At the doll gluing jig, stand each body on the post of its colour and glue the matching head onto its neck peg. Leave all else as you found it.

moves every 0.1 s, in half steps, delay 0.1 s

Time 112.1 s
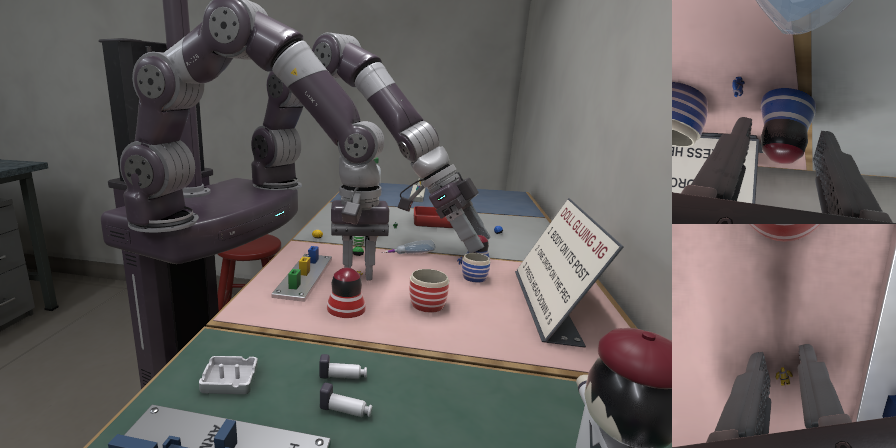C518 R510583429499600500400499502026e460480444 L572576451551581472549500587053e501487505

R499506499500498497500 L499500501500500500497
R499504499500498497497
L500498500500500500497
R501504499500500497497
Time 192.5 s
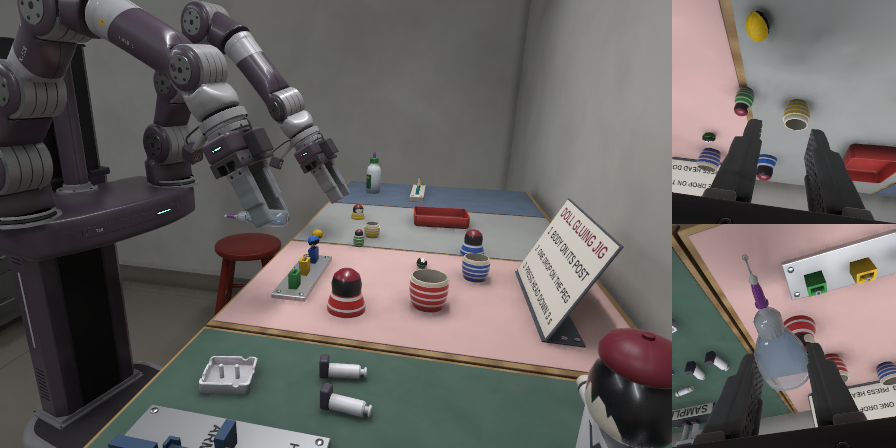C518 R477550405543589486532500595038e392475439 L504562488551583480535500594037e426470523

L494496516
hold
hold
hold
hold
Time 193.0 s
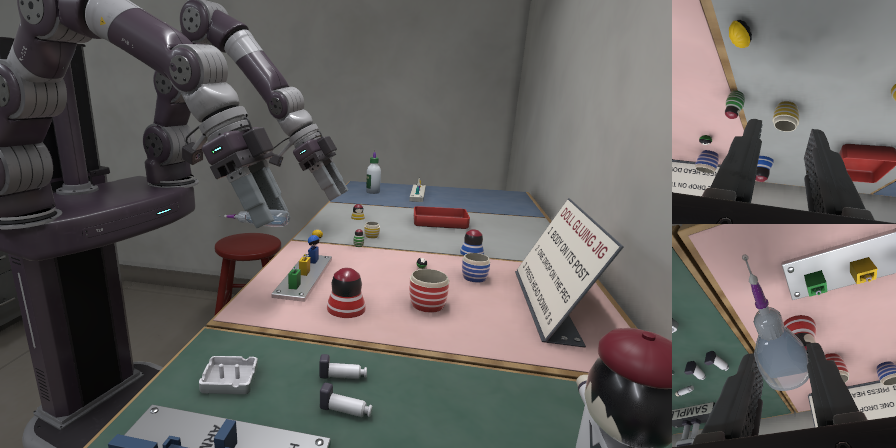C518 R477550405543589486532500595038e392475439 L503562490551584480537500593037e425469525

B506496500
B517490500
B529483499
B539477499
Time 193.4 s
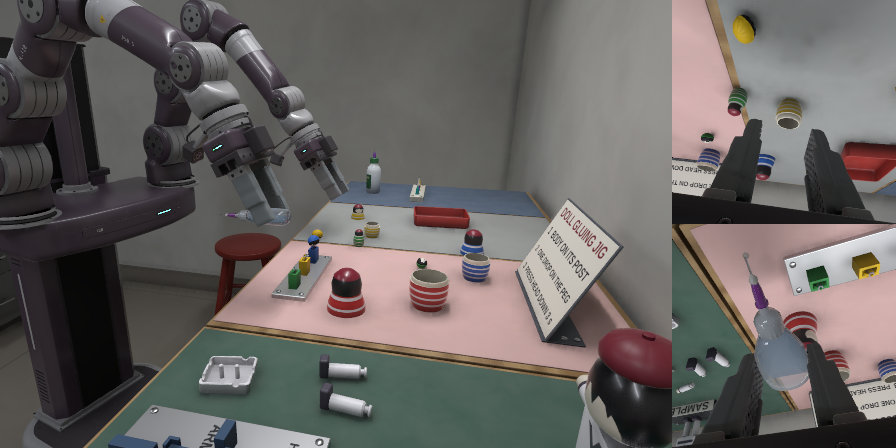C518 R479549402544589485532501595038e394475435 L504561488551584479537500593037e427469522

B547472499
B551470499
B551470498
B549471498
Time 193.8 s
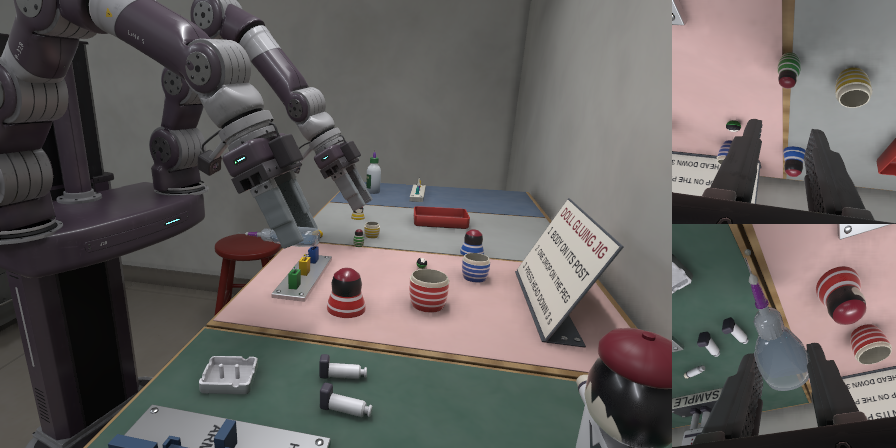C518 R491550381543589485532500595038e406475416 L517562467551584480537500593037e439469502

B544474499
B537479500
B527484500
B515491499
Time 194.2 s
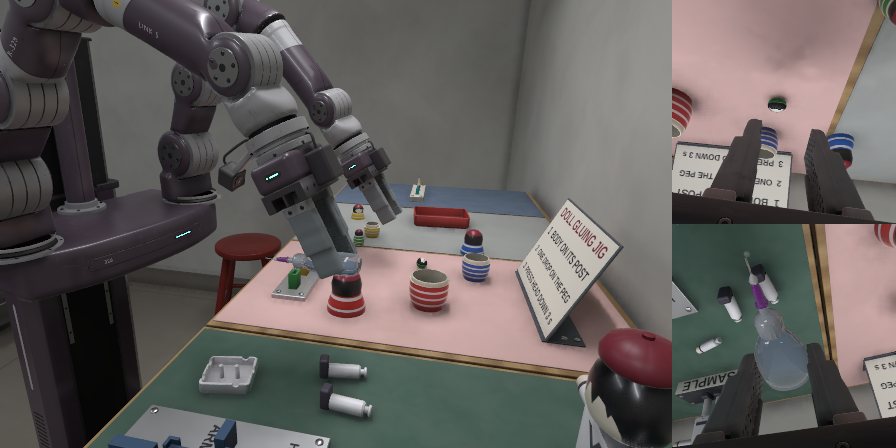C518 R503550361543589486532500595038e417475396 L529562447550584480538500593037e451469483

hold
hold
hold
hold
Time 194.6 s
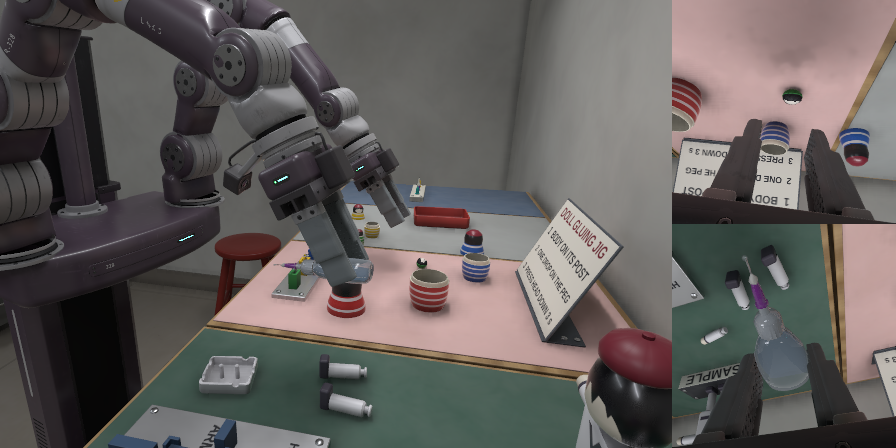C518 R504549358543589485532500595038e419475393 L530562443551584479538500593037e453468479

hold
hold
hold
hold
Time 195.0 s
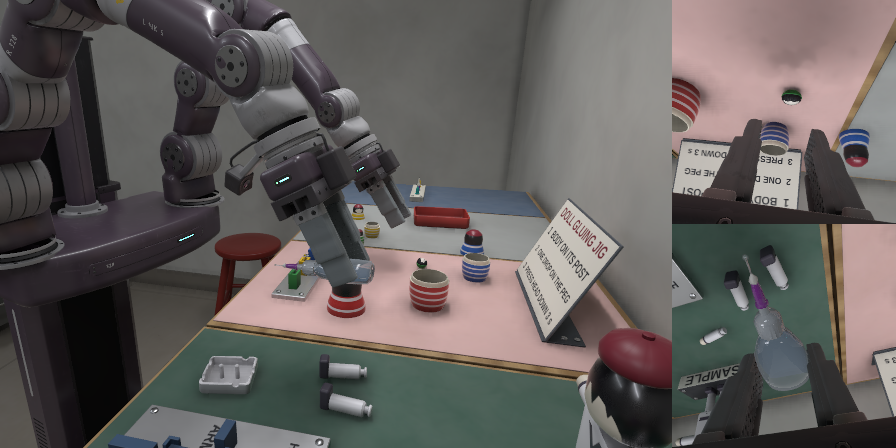C518 R505550358543589485532500595038e420475393 L531562443550584480538500593037e453469479

hold
hold
L504506498500506500503
L510516498500510500500
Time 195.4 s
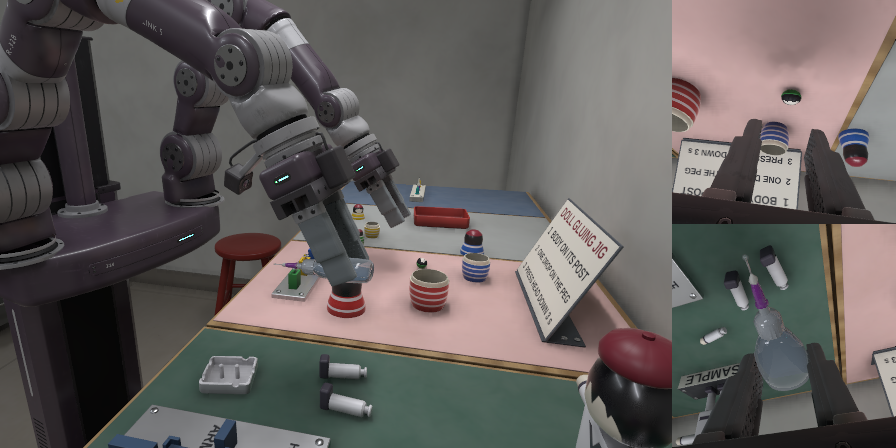C518 R504550358543589485532500595038e420475393 L531562443550584479538500593037e453469479

L515526498498506496500
L520532499497500492500
L524536497492498485500
L524536497490498478500
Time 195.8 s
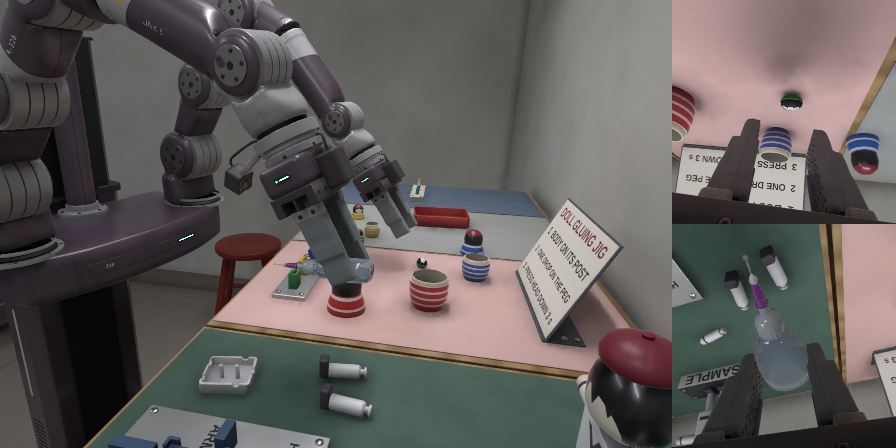C518 R504550358543589485532500595038e420475393 L534568443552582476542500591040e459472477

L518532498490500478500
L515526498492500482495
L514526496495500488500
L512524495498500493500
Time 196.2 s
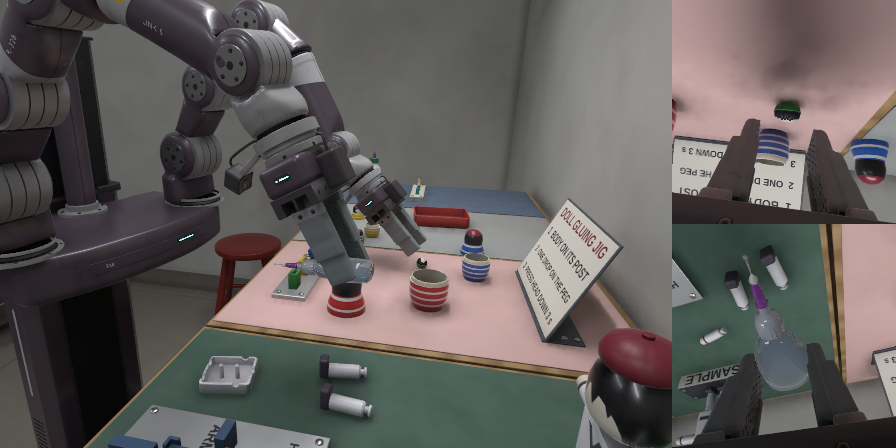C518 R504550358543589485532500595038e420475393 L539575442563572471541500591038e465477475

L510520495
L507514495499500499500
L504508498
L503506500
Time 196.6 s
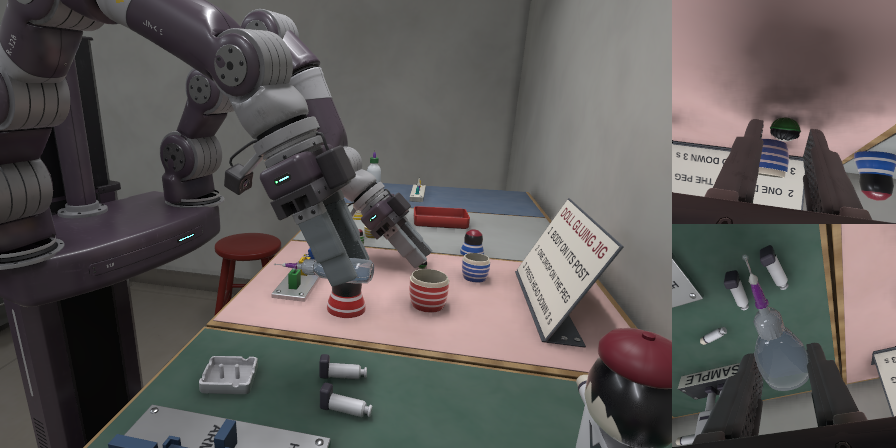C518 R504550358543589485532500595038e420475393 L542580441565570471541500591035e469481473

hold
hold
hold
hold
L501498499500488500497
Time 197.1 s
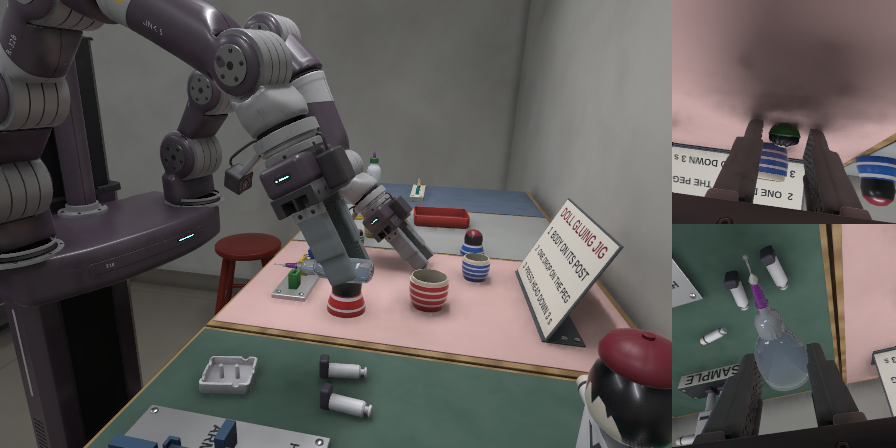C518 R504550358543589485532500595038e420475393 L543581440565570470541500591035e470482473

L501498499500478500500
L499498499500484500500
hold
hold
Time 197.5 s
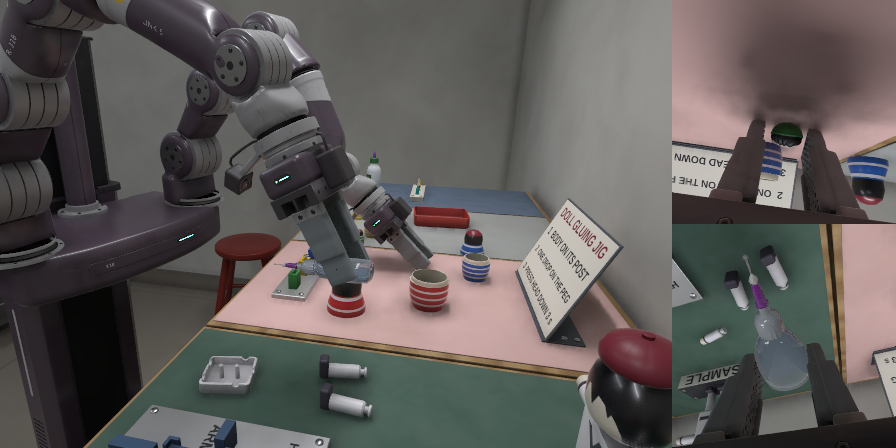C518 R504550358543589485532500595038e420475393 L543581440568570477531500595032e469482470

hold
L499498501500500500497
hold
L499498501500500500497
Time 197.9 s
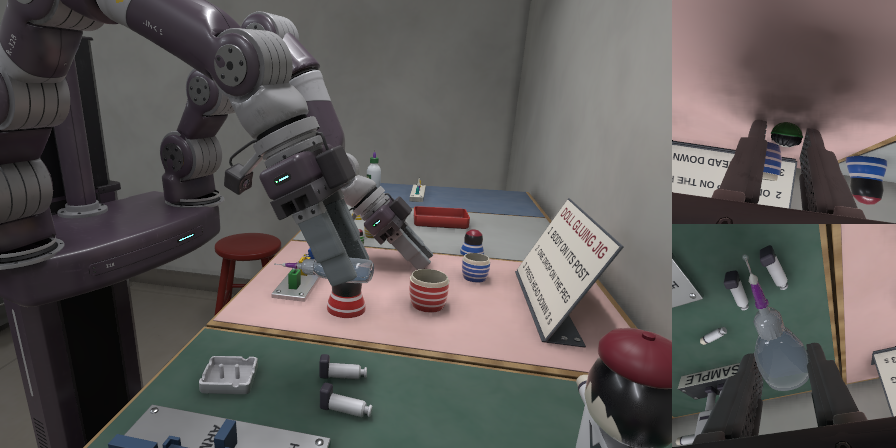C518 R504550358543589485532500595038e420475393 L543581440568570478531500595029e469482470

hold
L497498500500500500497
hold
L499498501500500500497
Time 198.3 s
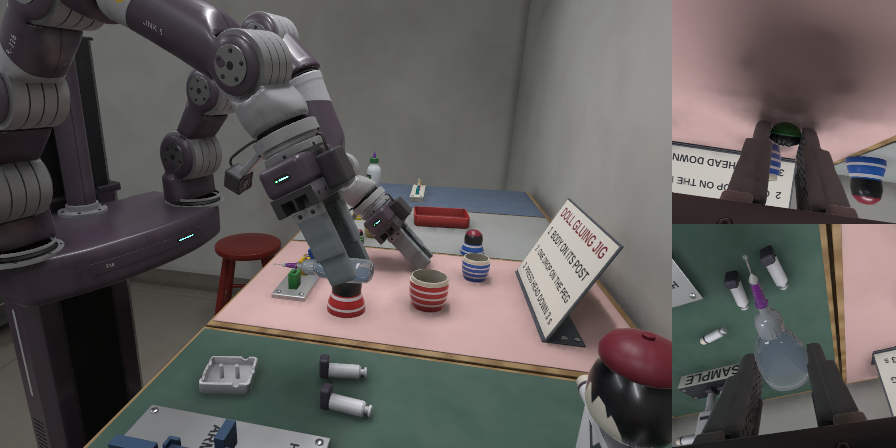C518 R504550358543589485532500595038e420475393 L543581440568570478531500595024e469482470

hold
L497496500502504504497
L492494500503514511500
L489494503507516519500
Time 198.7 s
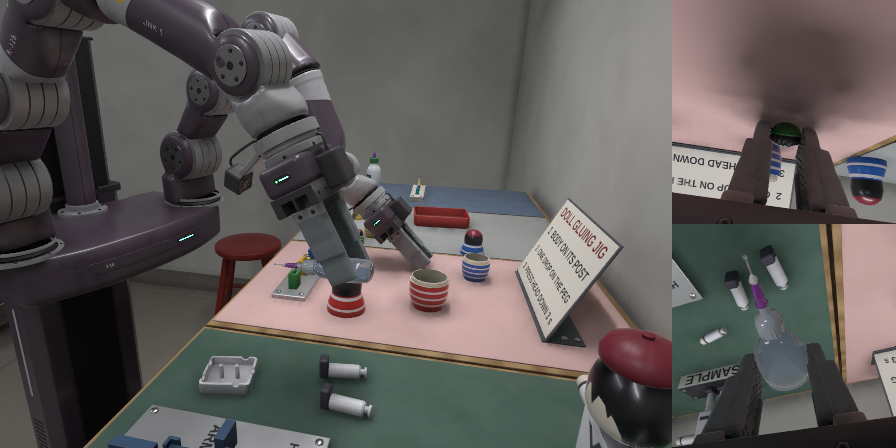C518 R504550358543589485532500595038e420475393 L543581440567571477532500595023e469482471

L485494508510512525500
L484496509513506528500
L485498508513502528500
L483502507513500528500
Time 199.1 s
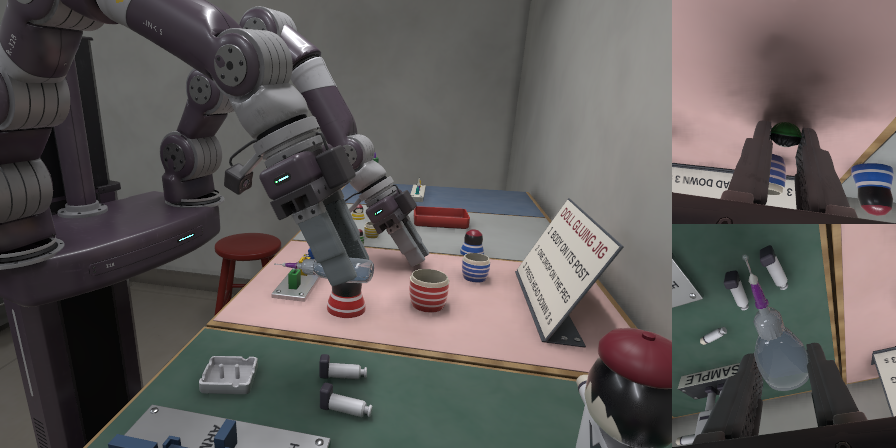C518 R504550358543589485532500595038e420475393 L540580442551583477541500591023e468480473

L483500507512500529500
L484502509512500529500
L484504509513500528500
L485504508511500526500
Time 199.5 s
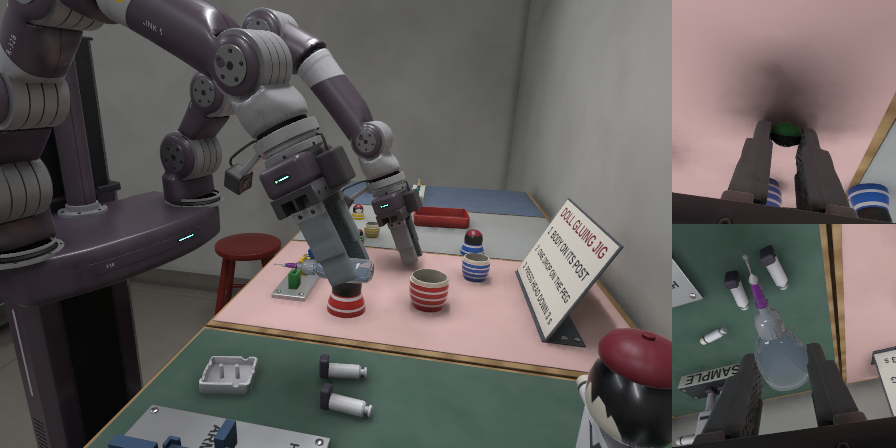C518 R504550358543589485532500595038e420475393 L537581443532594485541500591023e470481473

L486504506510500522500
L490504505506500514500
L493504502
L497502500
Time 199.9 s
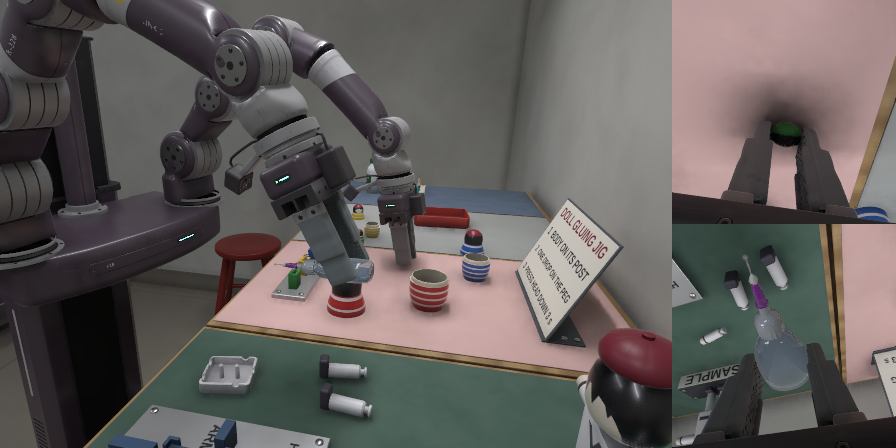C518 R504550358543589485532500595038e420475393 L534582445516598493541500591023e473484472

hold
hold
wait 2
L500500500500500500509
hold
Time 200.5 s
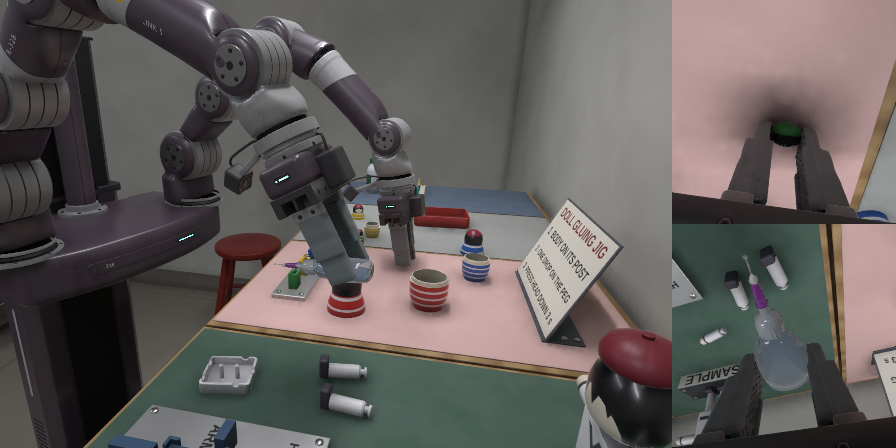C518 R504550358543589485532500595038e420475393 L534582445516598493541500591023e473484471

hold
hold
L497496500498500496500
L497494500495500488500
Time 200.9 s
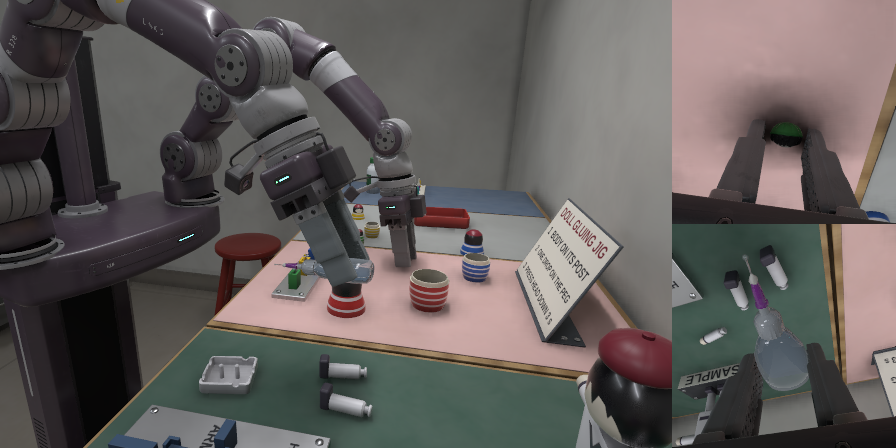C518 R504550358543589485532500595038e420475393 L534583445516599493541500591032e474484471

L497494500490500481500
L499494501490500475500
L499494501488498471500
L499494499487500472500
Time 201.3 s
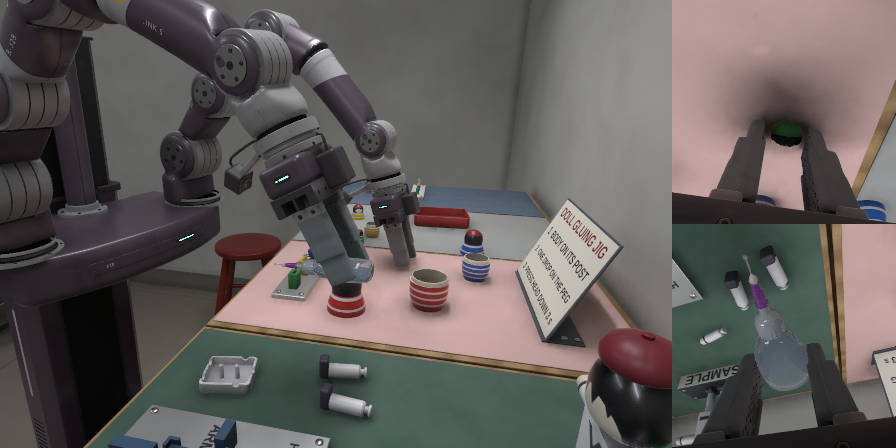C518 R504550358543589485532500595038e420475393 L534582445529595487541500591032e470481473

L499496501487500472500
L499496501487500472500
L499494501488500471500
L499496501487500470500
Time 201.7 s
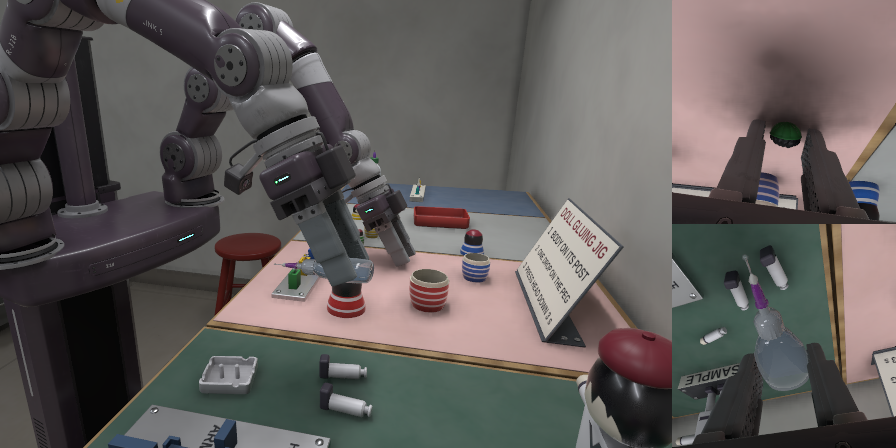C518 R504550358543589485532500595038e420475393 L534581445548585479540500592032e466478475

L499496501489500474500
L499496499490500478500
L497498500494500486500
L497498500497500495500
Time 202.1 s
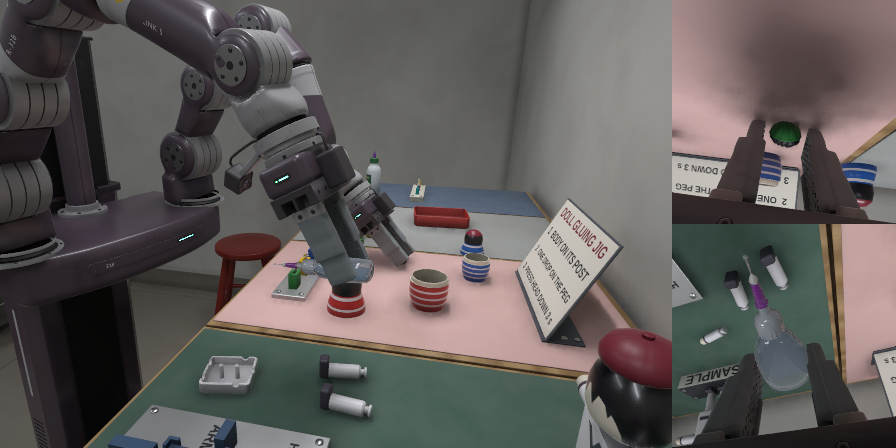C518 R504550358543589485532500595038e420475393 L534581445564572472540500592032e466479475

hold
hold
L500498500
L501498501500500500497
hold
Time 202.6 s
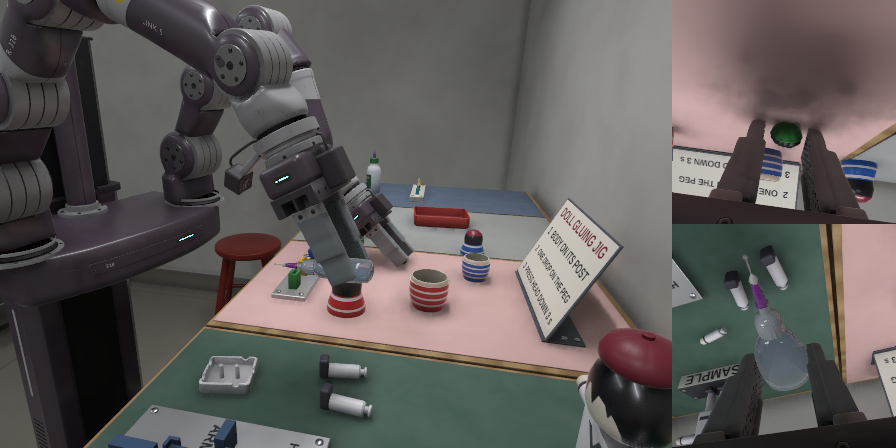C518 R504550358543589485532500595038e420475393 L534581444566570471540500592032e466479475

L500498500500500500497
hold
L497498500500500500497
hold
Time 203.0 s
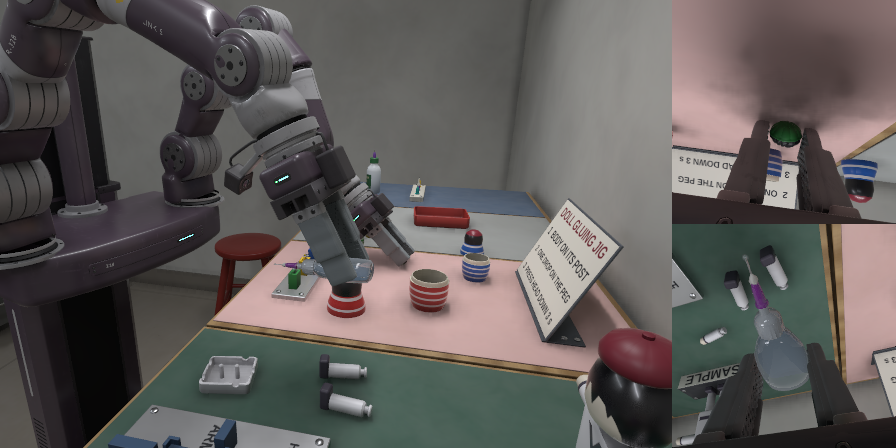C518 R504550358543589485532500595038e420475393 L535581444565570471540500592026e466479475

L499498501500500500497
hold
hold
L499496499505500507500
L499494499508500515497
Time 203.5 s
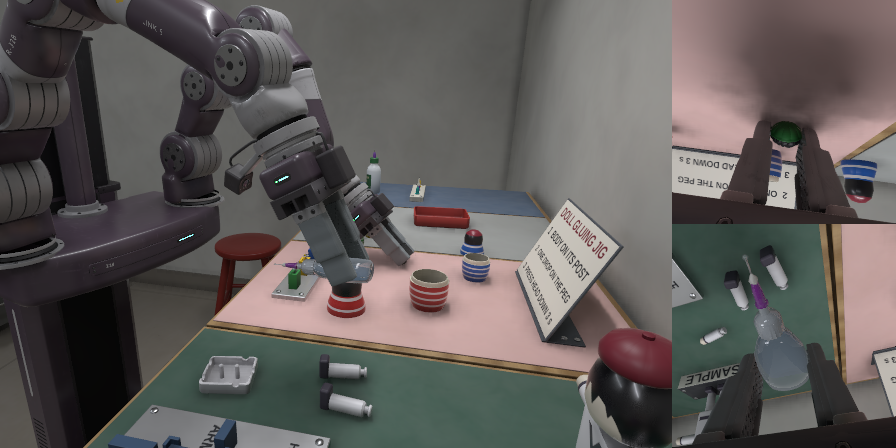C518 R504550358543589485532500595038e420475393 L535581445565570471540500592023e466479475

L497494500510500522500
L499494501511500526500
L499498501512500529500
L499500499512500529500
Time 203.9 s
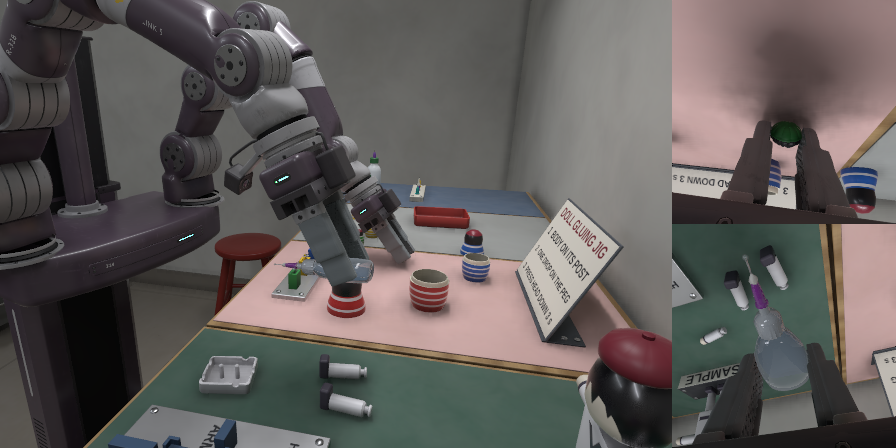C518 R504550358543589485532500595038e420475393 L535580445554581477540500592023e465478475

L499500499513500528500
L499500501513500528500
L499504501512500529500
L497506500512500529500
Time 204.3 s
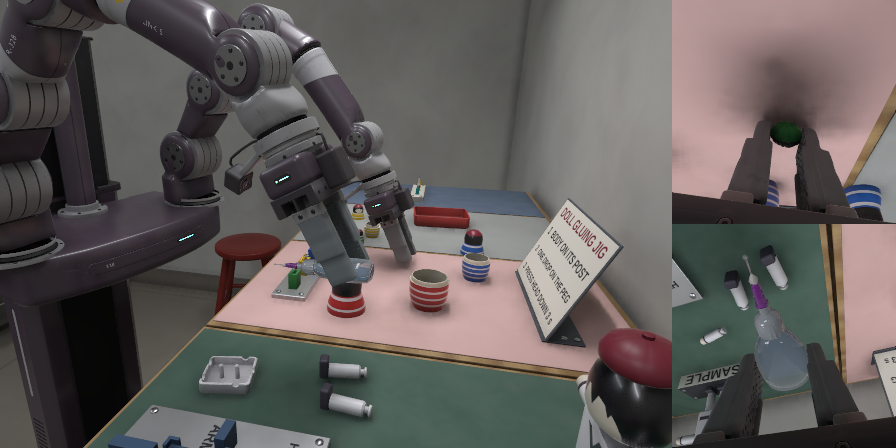C518 R504550358543589485532500595038e420475393 L535580444534593485540500592023e468479474

L496506502511500523500
L496504502508500518500
L497502500
L500502500501500501509
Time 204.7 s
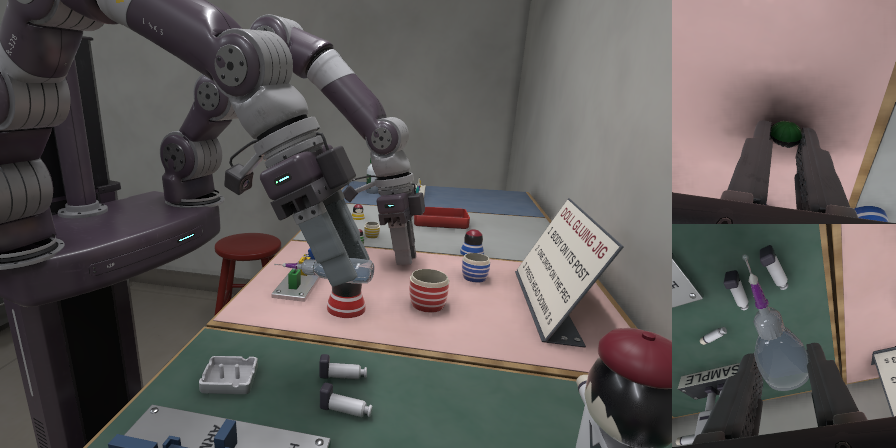C518 R504550358543589485532500595038e420475393 L534582445517598493540500592023e473484472

L497502500
L497500500
hold
L499498501499500499500
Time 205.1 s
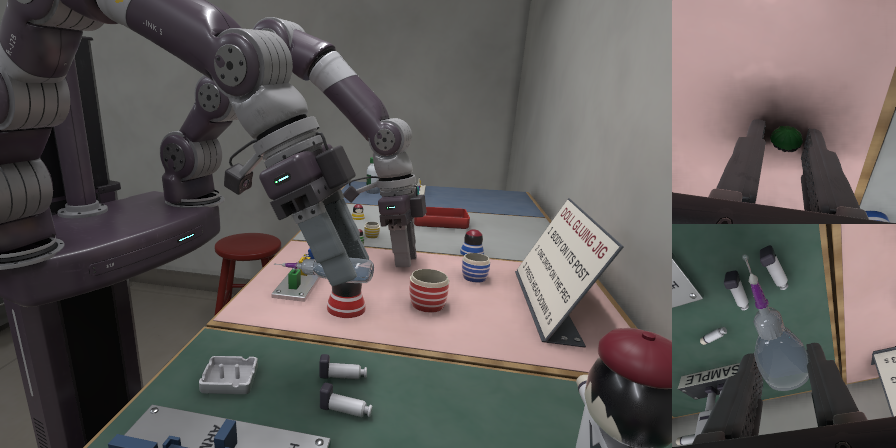C518 R504550358543589485532500595038e420475393 L534582444516599493540500592032e474485471

L499496501495500493500
L499494501492500485500
L500492500492500476500
L499494499490500472500
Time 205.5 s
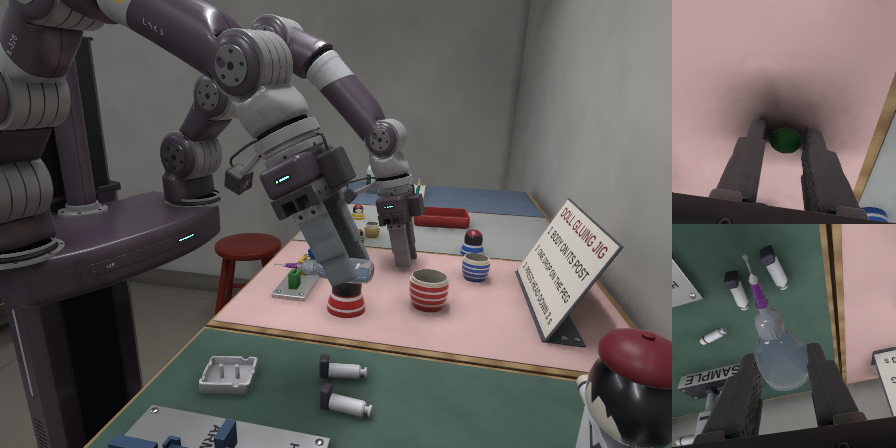C518 R504550358543589485532500595038e420475393 L535582445521597490540501592032e472483472

L499496499487500472500
L499496501487500472500
L499496501488500471500
L499496501487500470500
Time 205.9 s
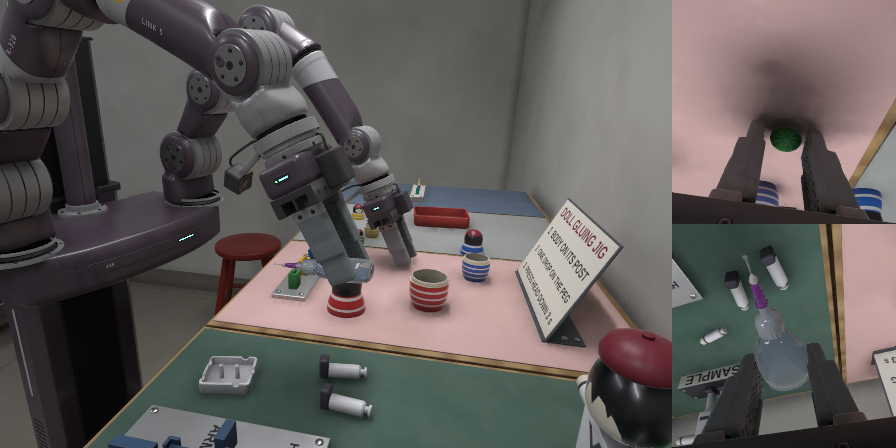C518 R504550358543589485532500595038e420475393 L535582444541589482540500592032e467479474

L497496500486500471500
L499496501487500472500
L499494501490500475500
L499496501493500481500
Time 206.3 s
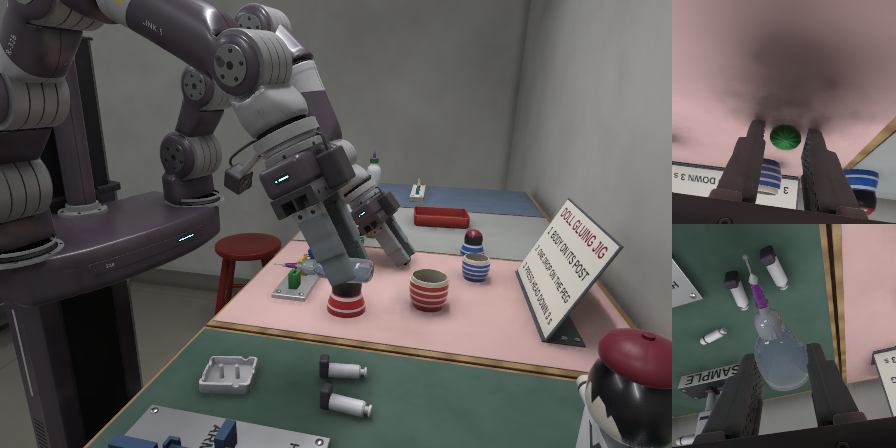C518 R504550358543589485532500595038e420475393 L535581444559576473540501591032e465479475

hold
hold
L497498500499500499500
hold
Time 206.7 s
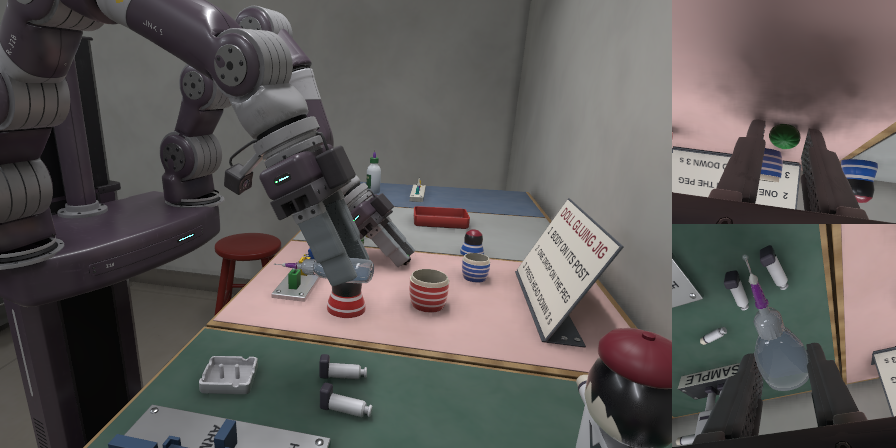C518 R504550358543589485532500595038e420475393 L535581445565570471541500591032e466480475

hold
L504498498
L510498495500500500497
L508498497
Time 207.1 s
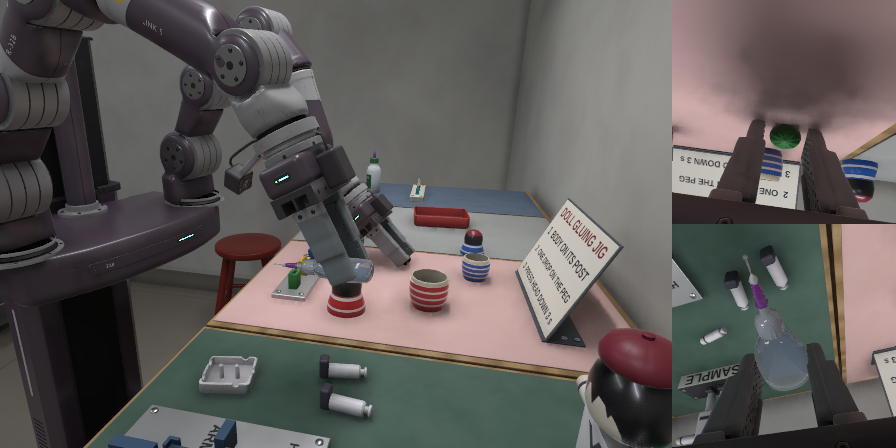C518 R504550358543589485532500595038e420475393 L535581444566569471541500591032e466480475

L503498500500500500497
hold
L497498500500500500497
hold
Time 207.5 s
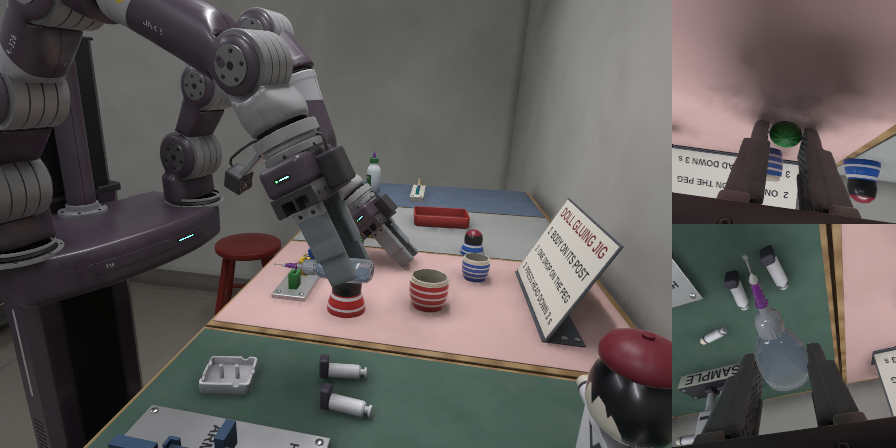C518 R504550358543589485532500595038e420475393 L536581444566570471540500591026e466480475

L497498500500500500497
hold
L499498501501500501500
L499496501505500507500
L499494501506500514497
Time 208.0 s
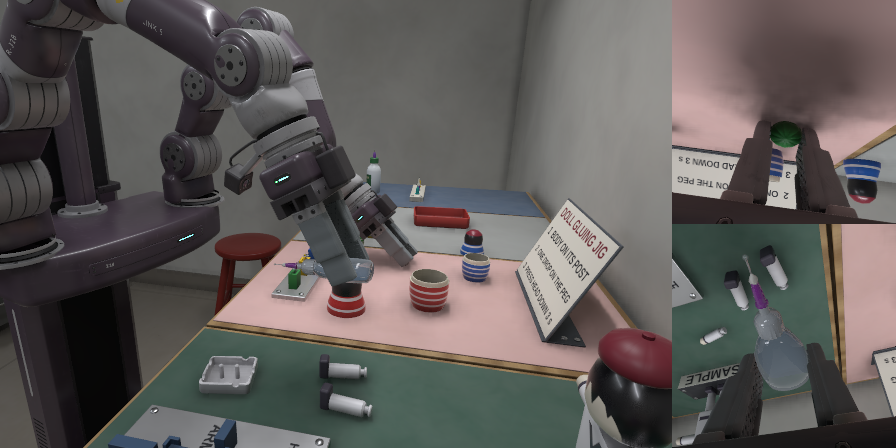C518 R504550358543589485532500595038e420475393 L536581444565570471541500591023e466480475

L499494499508500521500
L499494499511500526500
L499498499513500528500
L499500501511500526500
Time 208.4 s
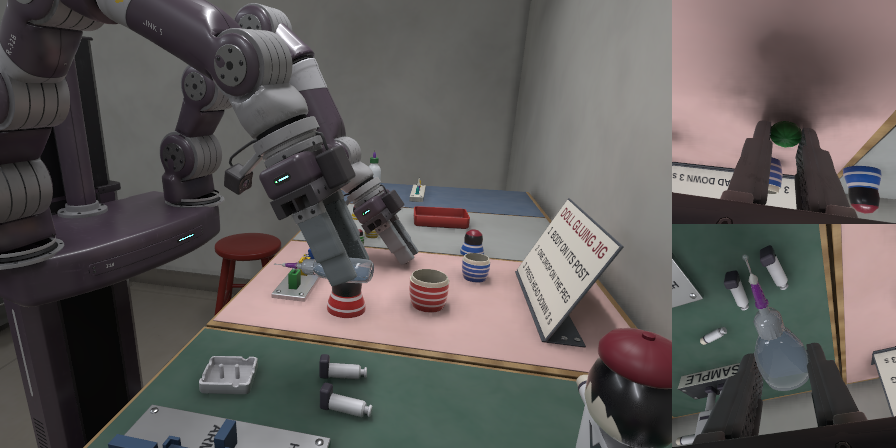C518 R504550358543589485532500595038e420475393 L536580444554581476541500591023e466478475

L499500501511500526500
L499500501513500528500
L497502500513500528500
L497504500511500526500
